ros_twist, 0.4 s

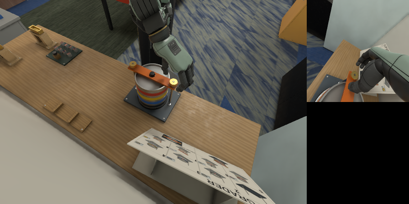R 544 -84 231, 0 0 -100, 81 59 0, 66, tips 22 11 149, 27 95 150, 5 96 150, -16 97 146. Base. Camera 868 -249 656, -48 12 -87, 23 97 0

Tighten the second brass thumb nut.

twist: {linear: {x: -0.003, y: -0.001, z: 0.001}, angular: {x: 0.00, y: 0.00, z: 0.00}}
gripper: {position: 0.060}
thumb: {thumb_x: -0.005, thumb_y: 0.005, thumb_z: 0.001}
index: {index_x: 0.000, index_y: 0.000, index_z: 0.000}
middle: {middle_x: 0.000, middle_y: 0.000, middle_z: 0.000}
ring: {ring_x: 0.000, ring_y: 0.000, ring_z: 0.000}
cmd_vel: {linear: {x: 0.000, y: 0.000}, angular: {z: 0.000}}
